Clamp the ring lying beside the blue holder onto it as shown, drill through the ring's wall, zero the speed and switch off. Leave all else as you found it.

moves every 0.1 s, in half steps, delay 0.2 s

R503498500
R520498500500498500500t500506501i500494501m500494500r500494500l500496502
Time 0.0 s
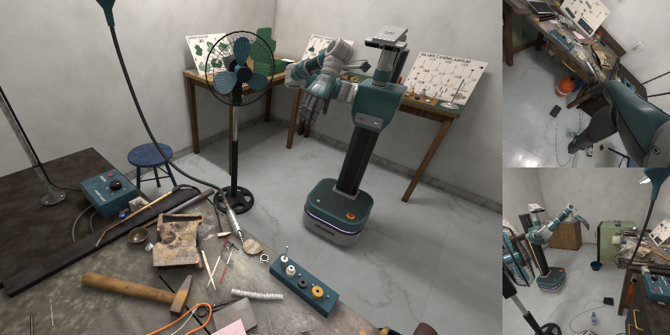C536 R563587453500600500439500421096t515488623i521606624m504606625r487607622l472604602e556578542

R547498500500494500500t500511501i500489501m500488500r500488500l500491504
R579498499500490500500t500511501i500488501m500488500r500488500
R600498498500486500500t500512500i500488500m500488500r500488500
R612498497500484500500t500512500i500489500m500488500r500488500l501495503
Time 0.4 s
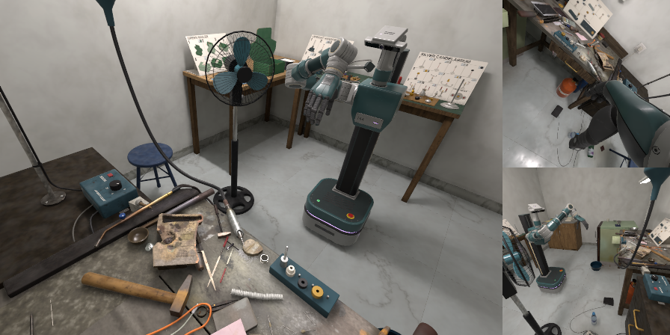C536 R568587453501600500441500419086t515496624i521596626m504598625r487598622l472598605e556578542

R615500497500484500500t500512500i500489500m500488500r500488500l501490503
R615500497500486500500t500512500i500489500m500488500r500488500l501485503
R615500497500486500500t500511500i500489500m500488500r500488500l500485501
R616498499500484500500t500510500i500488500m500488500r500489500l500488500
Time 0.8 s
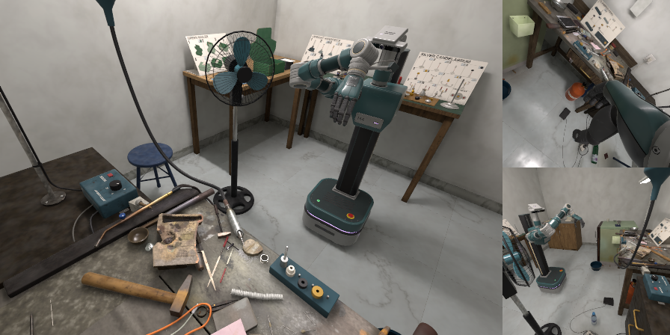C536 R590587452500600500450500413057t515511624i521582626m504583625r488583622l473588609e560576537

R616498499500484500500t500509500i500494500m500495500r500495500l500491500
R615498497500484500500t500502500i500496500m500496500r500496500l500496500e544474465
R615498497500484500500t500503500l500498500e549464469
R613500498500484500500t500502499i500497499e551470467
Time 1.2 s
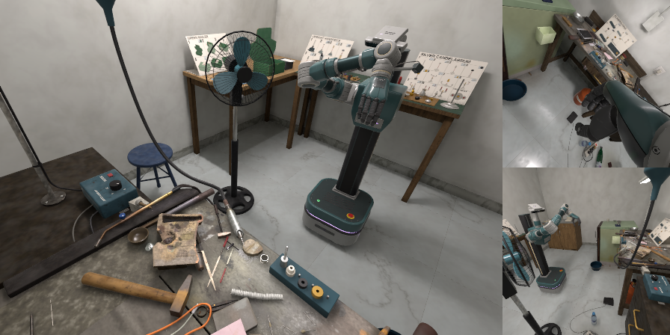C536 R613587451500600500459500409033t515523625i521571626m504571625r488571622l473573609e567573529

R610500498500486500500t501508498i500495499m500497499
R595500497500488500500t500501500i501500500m500499500
R573498498500490500500i500502501
R544498499m500501500
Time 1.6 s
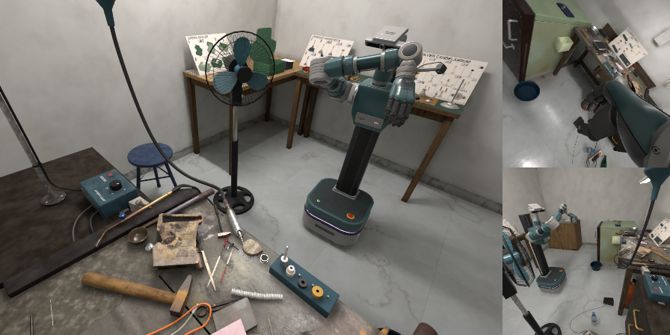C536 R637587451499600500470500405025t516527623i521566625m504568625r488569622l473572609e580566520

Rm500501500
R504500502499498498500
R501500502
hold
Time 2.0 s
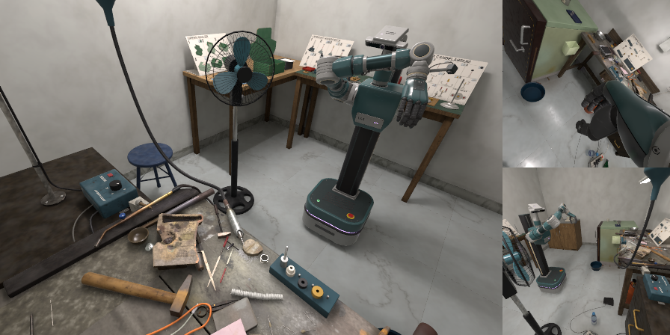C536 R643587450499600500472500404030t515525624i521569626m504569625r488569622l473572609e584565518

hold
hold
R504500502
hold
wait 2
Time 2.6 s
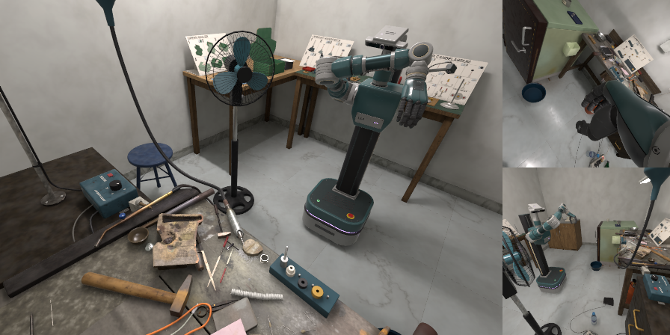C536 R643587450500600500473500404030t515525624i521569626m504569625r488569622l473572609e583566518

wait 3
Re499496498
Re498492497
Re495490496
Re495490496
R502502503e495490496
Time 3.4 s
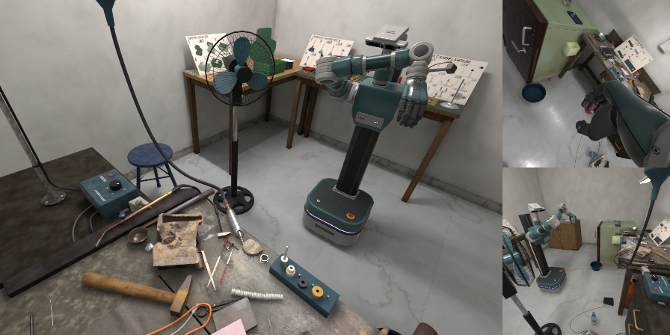C536 R643587450500600500473500404030t515525624i521569626m504569625r488569622l473572609e583565518

Re492488496
Re492486496
Re492482496
R503502500e492482496
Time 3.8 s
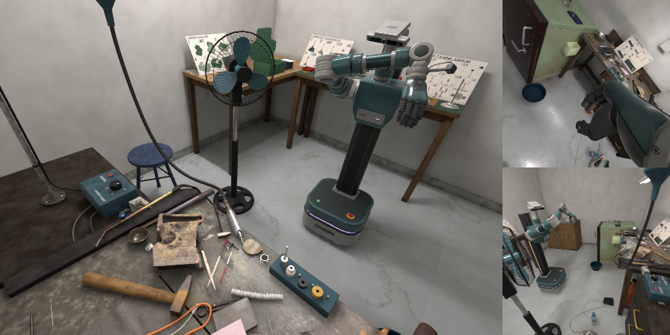C536 R643587451500600500473500404030t515525624i521569626m504569625r488569622l473572609e582562518

Re492480496
Re492482493
Re491480494
Re492478496
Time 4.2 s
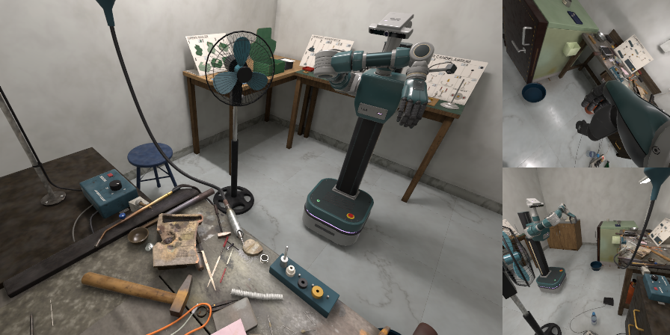C536 R643587451500600499473499404030t515525624i521569626m504569625r488569622l473572609e580557517

Re494480495
Re494480495
Re494478495
Re494478495
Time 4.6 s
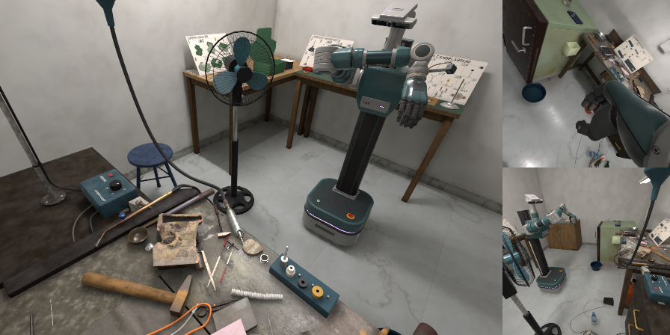C536 R643587450500600500473500404030t515525624i521569626m504569625r488569622l473572609e578554516

R502500503e494476495
Re495476496
Re495478496
Re496480495
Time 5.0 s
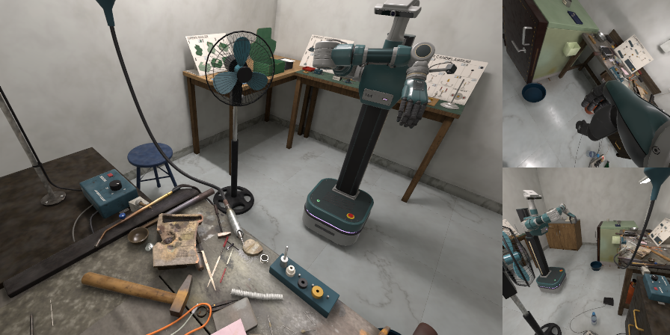C536 R643587451500600500473500404030t515525624i521569626m504569625r488569622l473572609e577549515

R503498500e496480495
Re496480495
Re496478495
Re498478497
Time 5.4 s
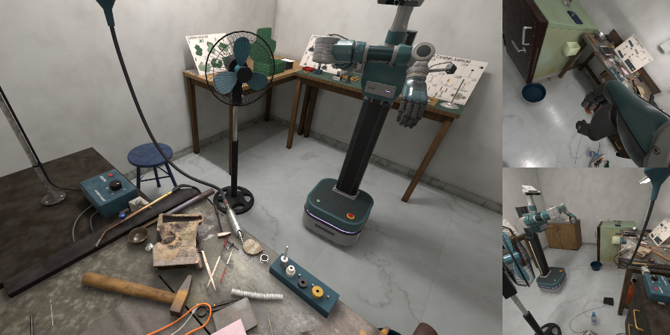C536 R643587451500600499473499404030t515525624i521569626m504569625r488569622l473572609e576545515

Re498480497
R502500503e498482497
Re498480497
Re499482498
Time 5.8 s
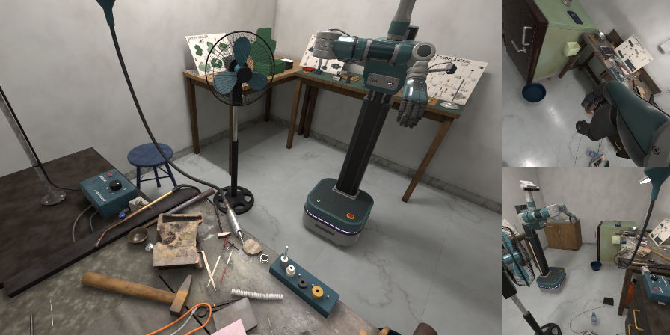C536 R643587450500600499473499404030t515525624i521569626m504569625r488569622l473572609e576540514

R503498500e499486498
Re499490498
Re499490498
hold
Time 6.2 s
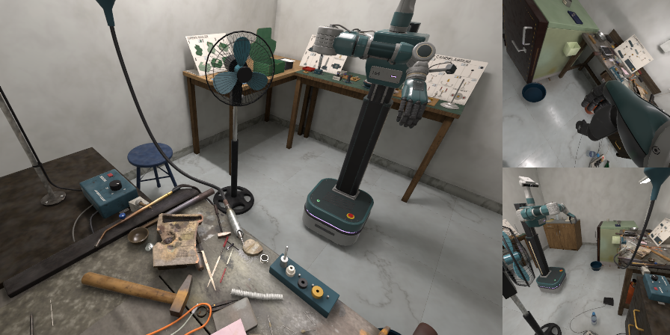C536 R643587451500600499473499404030t515525624i521569626m504569625r488569622l473572609e575537513

Re500492500
Re500494500
Re500494500
hold
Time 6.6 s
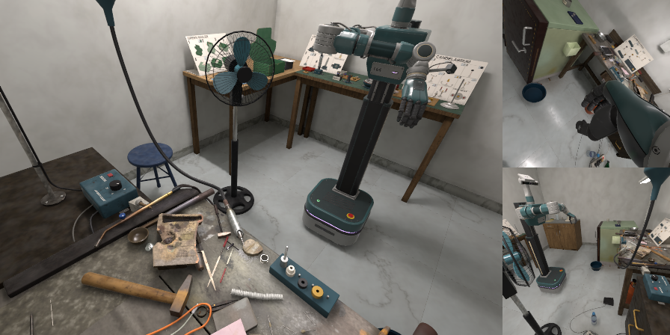C536 R643587451500600499473499404030t515525624i521569626m504569625r488569622l473572609e575535513

Re500500500
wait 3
B501500500
B503500500
B508500499
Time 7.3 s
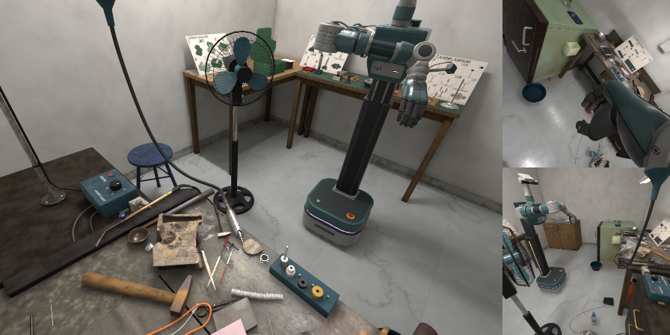C536 R643587451500600499473499404030t515525624i521569626m504569625r488569622l473572609e575534513

B513500499
B518500498
B522500498
B526500498
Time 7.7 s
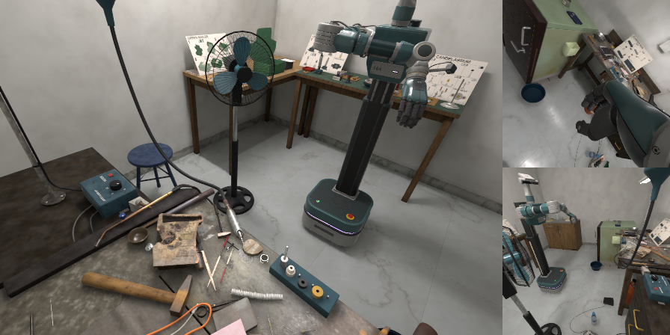C536 R641587449500600499473499404030t515525624i521569626m504569625r488569622l473572609e574534511

B530500498
B534499497
B538499496
B542499496
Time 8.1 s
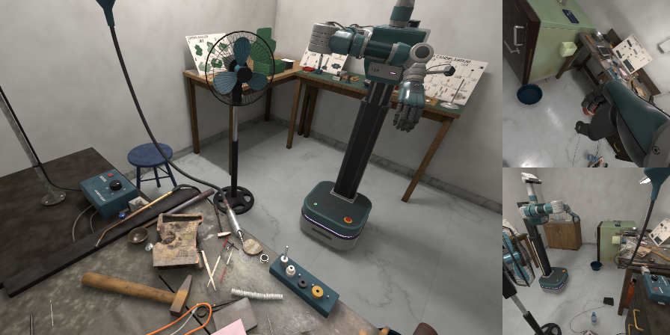C536 R634587441500600499472499404030t515525624i521569626m504569625r488569622l473572609e567534504

B545500496
B548500496
B551500496
B553499496
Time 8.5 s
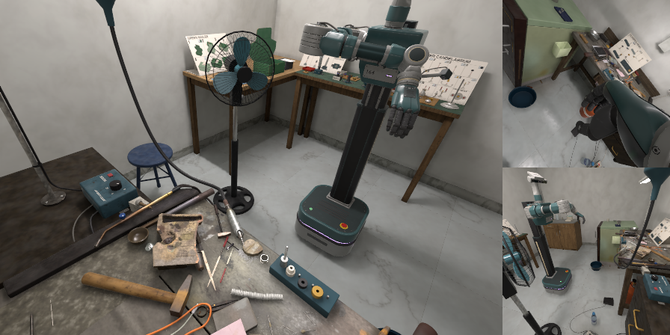C536 R623587428500600499471499404030t515525624i521569626m504569625r488569622l473572609e556534492

B555499495
B557499495
B559499495
B560499495
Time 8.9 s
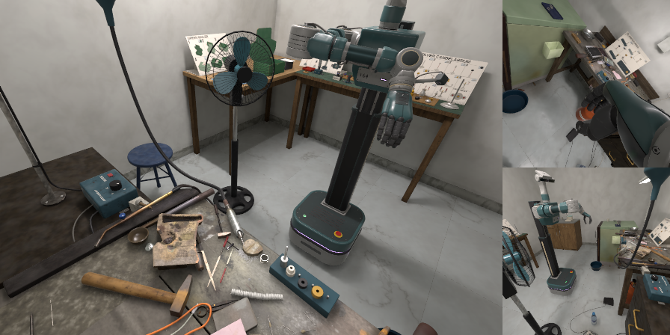C536 R608587412500600499470499405030t515525624i521569626m504569625r488569622l473572609e542534477

B560500495
B560500495
B560499495
B560499495
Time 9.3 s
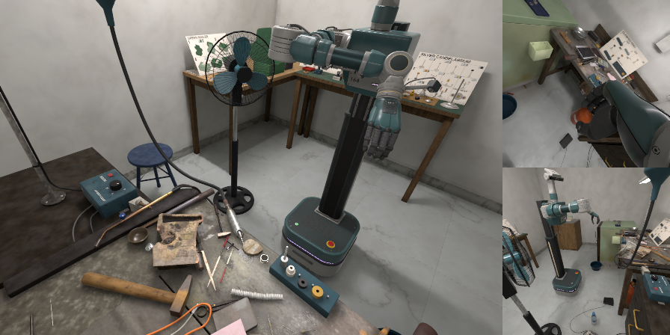C536 R590587394500600499468499405030t515525624i521569626m504569625r488569622l473572609e526534459

B560499495
B559499495
B557499495
B555500495
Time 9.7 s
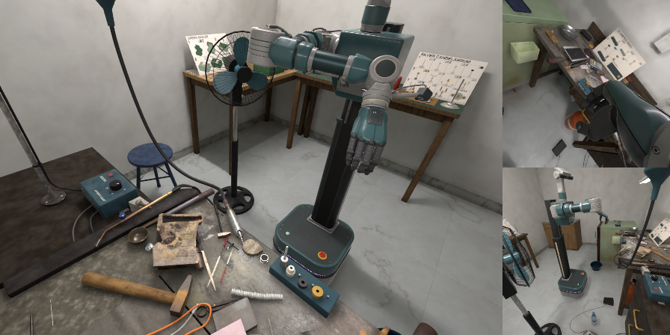C536 R573587376500600499467499406030t515525624i521569626m504569625r488569622l473572609e509534442

B553500495
B550499495
B547499496
B544500496
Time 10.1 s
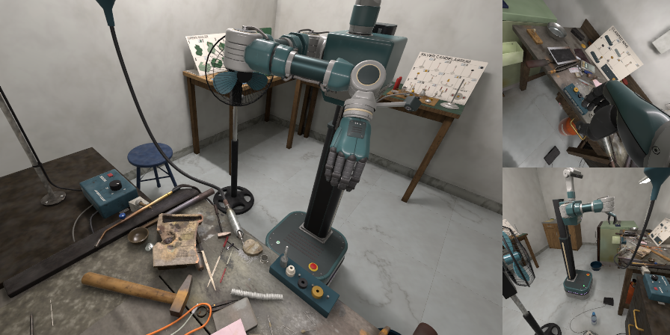C536 R556587360500600499466499406030t515525624i521569626m504569625r488569622l473572609e494534427

B542500496
B538500497
B534499497
B530499498
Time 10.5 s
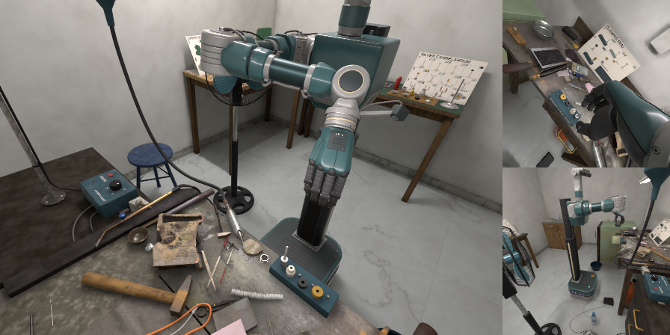C536 R543587347500600499465499406030t515525624i521569626m504569625r488569622l473572609e481534415

B526500497
B522500498
B517500498
B512500499
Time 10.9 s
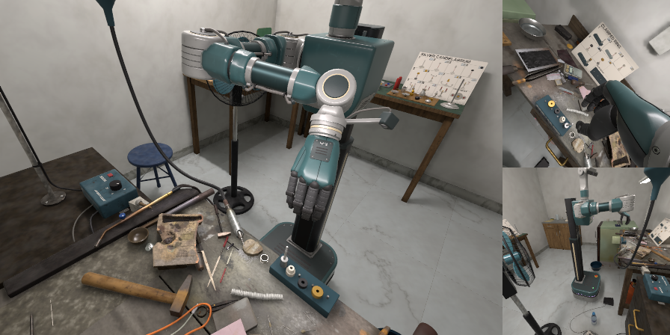C536 R533587338500600499464499407030t515525624i521569626m504569625r488569622l473572609e472534406

B508500500
hold
hold
hold
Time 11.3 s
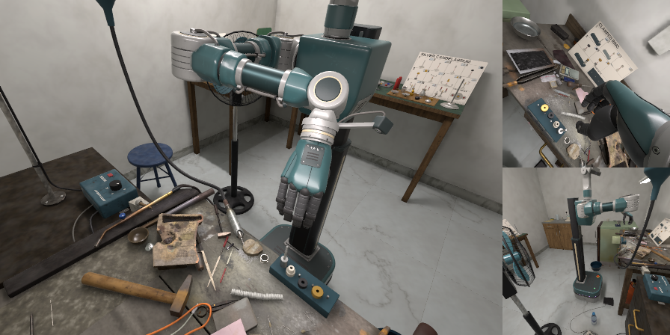C536 R529587334500600499464499407030t515525624i521569626m504569625r488569622l473572609e468534402

R503532500
R503566500
R503594500502498499500
R503598500
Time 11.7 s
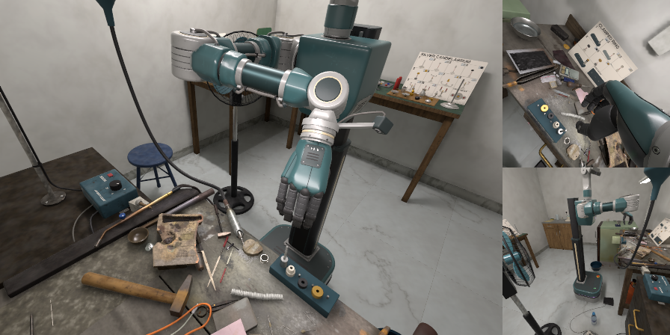C536 R529591334500600499464499407030t515525624i521569626m504569625r488569622l473572609e468537402

R504592502
R504578502
R504568502
R501564502
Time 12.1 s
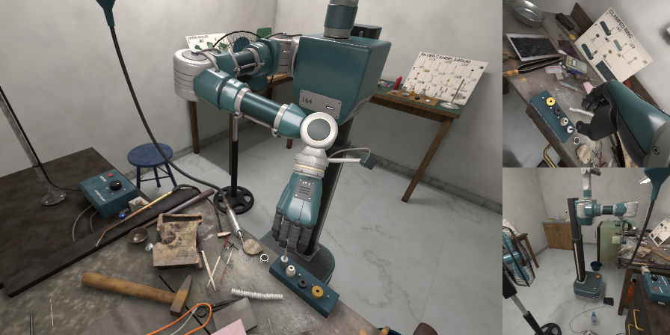C536 R529608334500600500464500407030t515525624i521569626m504569625r488569622l473572609e468545401

R501558502
R501550502
R503530500
hold
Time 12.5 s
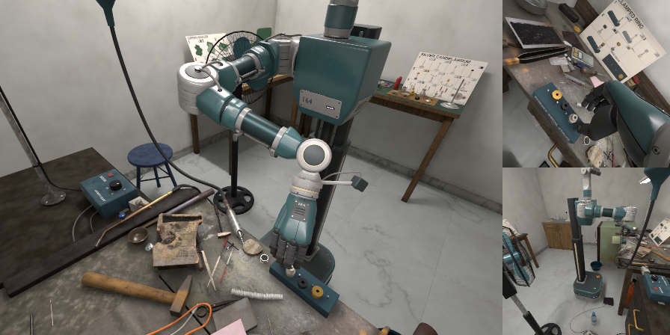C536 R529621334500600500464500407030t515525624i521569626m504569625r488569622l473572609e469553401

R501500502
hold
hold
hold
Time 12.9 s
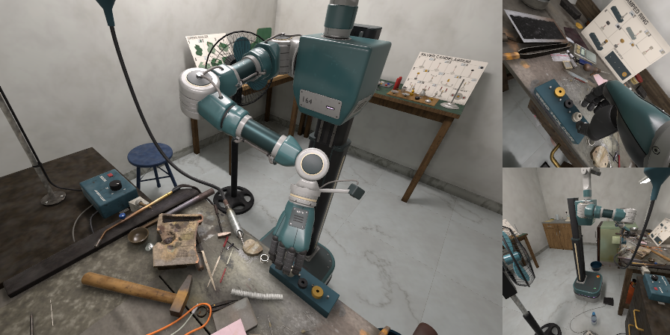C536 R529625334500600500464500407030t515525624i521569626m504569625r488569622l473572609e470555401

R503516498
R503532498501498502500
R503536498
R503526500
R501514502
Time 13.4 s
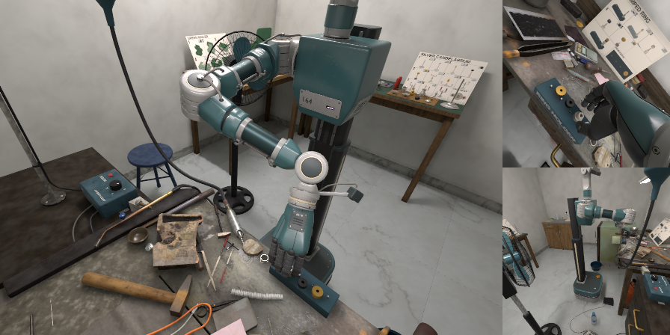C536 R529628333500600500465500406030t515525624i521569626m504569625r488569622l473572609e470557400

R501506502
hold
Rt500503500i500495499m500497500r500497500l500497500
Rt500508500i500490499m500492500r500491500l500492500
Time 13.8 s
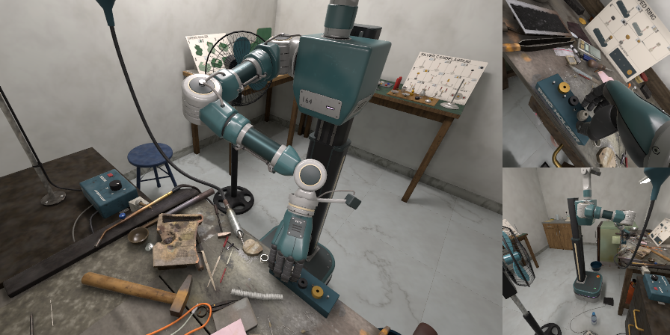C536 R529632333500600500465500406030t515525624i521569626m504569625r488569622l473572609e471559400

Ri500493500m500494500r500494500
Rt500505499i500498500m500499500r500494500l500493500
Rt500501500i500499500m500498500l500498500
Rt500503500i500495500m500495500r500495500l500496500
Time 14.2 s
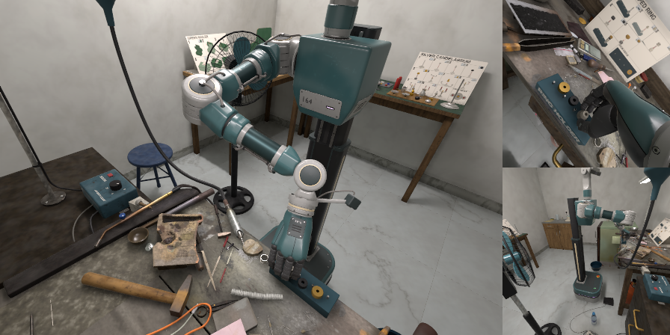C536 R529632333500600500465500406017t515531624i521562625m504563625r488563622l472565609e471559400

Ri500495500m500495500
Rt500504500m500501500l500497500
Rt500503499i500499499m500499499r500496500l500495500
Rt500508498i500497499m500498499
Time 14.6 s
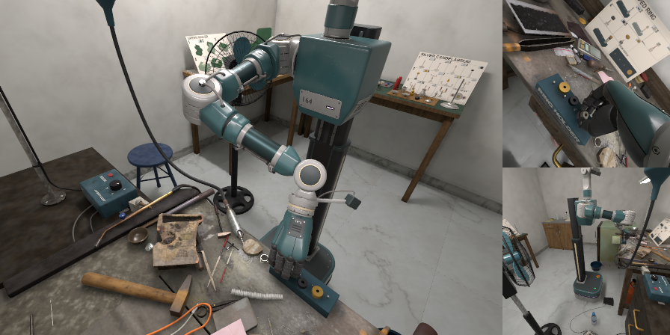C536 R529632333500600500465500406012t515533624i521559626m504560626r488558622l472561609e471559400

Rt501508497i500496498m500497499
Rt501508497i500495498m500496499r500498500
Rl500499500
Ri499496499
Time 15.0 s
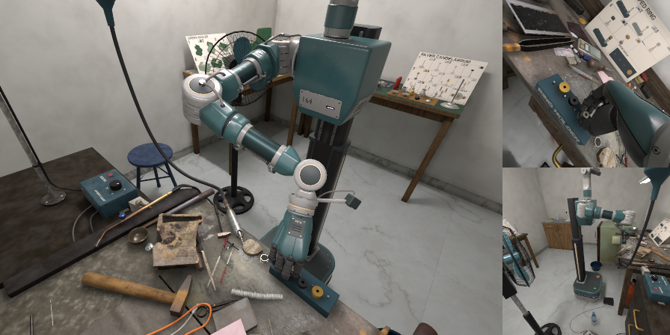C536 R529632333500600500465500406010t515535624i521558625m504561625r488554622l472556609e471559400

Rt500507498
hold
R503492500
R501480502
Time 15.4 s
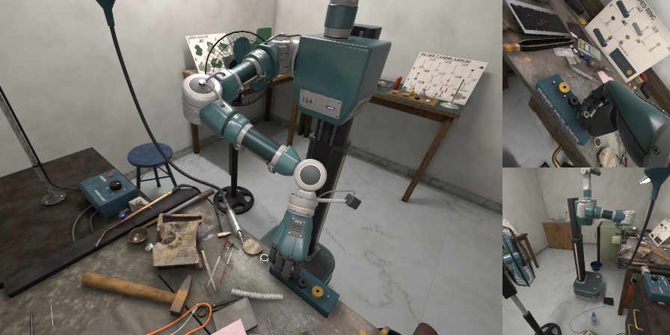C536 R529632333500600500465500406009t515536623i521557625m504560626r488553622l472555609e471559400

R503458500
R500436500
R501422502e486464505
R496418505e486462508
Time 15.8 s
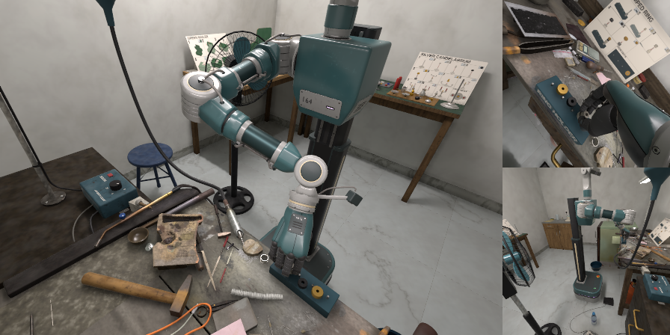C536 R529628333500600500465500406009t515536623i521557625m504560626r488553622l472555609e470556400

R490438517500502500500e482468513
R481470529
R481496531m501495498
R489502518
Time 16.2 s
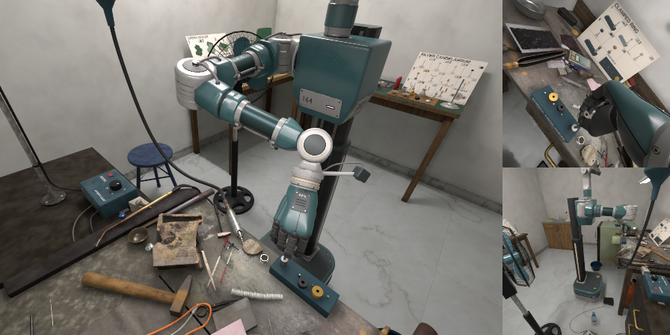C536 R528613335500600500465500406009t515536623i521557625m504560626r488553622l472555609e467549402

hold
hold
hold
R506504501496500505500
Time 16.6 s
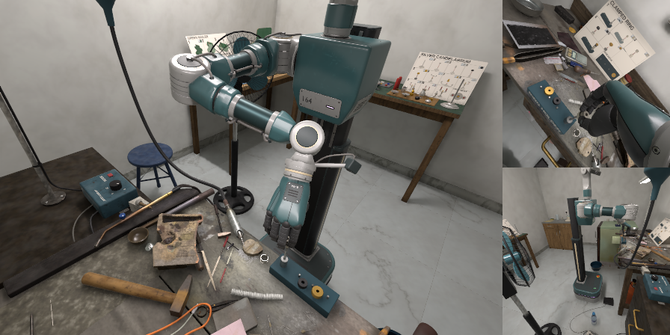C536 R525613339500600500464500407009t515535624i521557625m504560626r488553622l472555609e464548405

R508508501493502510500
R510512503491502512500
R507514502
R504522502498500504500
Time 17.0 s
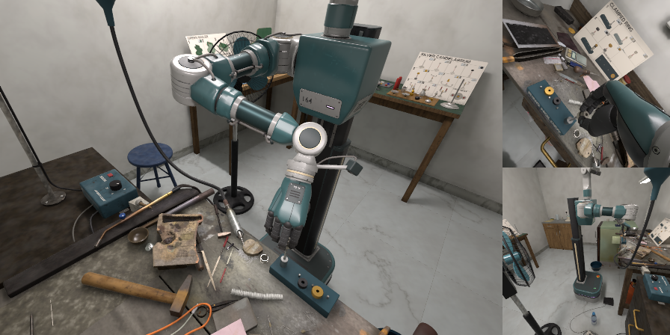C536 R526613338497600498464497407009t515535624i521557625m504560626r488553622l472555609e466548404

R503530500
R503540500
R503540500
R504538502
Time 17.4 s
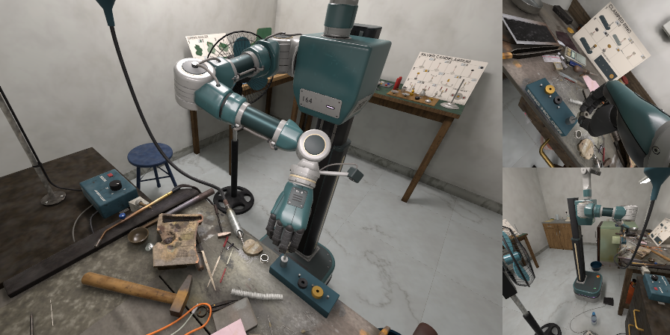C536 R526619339493600495464493407009t515535623i521557625m504560626r488553622l472555609e467552402

R504530502
R504518502
Rt501505499i500497499m500495498
R503500500500498500500t500502500i500499500m500498500
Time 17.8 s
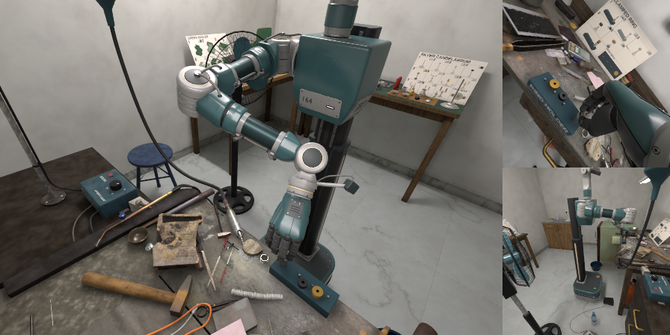C536 R526625339493600495464493407009t515536623i521557625m504561626r488553622l472555609e468555402

R503500500t500499500i500501500m500501500r500501500l500501500
Rt500499500i500501500r500502500l500502500
Rt500498500i500502500m500502500r500503500l500503500
Rt500497500i500503500m500503500r500503500l500503500
